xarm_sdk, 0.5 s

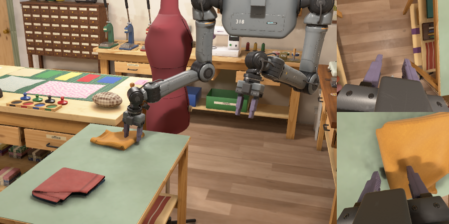R 256 -521 38, -2 -10 -99, -14 -98 10, 58. L 403 9 269, 33 -10 -94, -29 -96 0, 44. Base. Camera 1841 147 795, -90 -28 -35, -30 95 1
right.set_servo_cartesian([256.0, -520.6, 37.6, 174.0, 0.3, -8.3])
right.set_gripper_position(522)
left.set_servo_cartesian([403.0, 9.0, 269.3, 179.9, -20.1, -16.8])
left.set_gripper_position(400)
base.move(0.0, 0.0, 0.0)

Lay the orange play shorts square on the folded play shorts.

right.set_servo_cartesian([256.4, -522.1, 22.0, 173.9, 0.3, -8.3])
left.set_servo_cartesian([402.9, 8.9, 269.3, 179.8, -20.1, -16.8])
base.move(0.0, -0.1, 0.0)
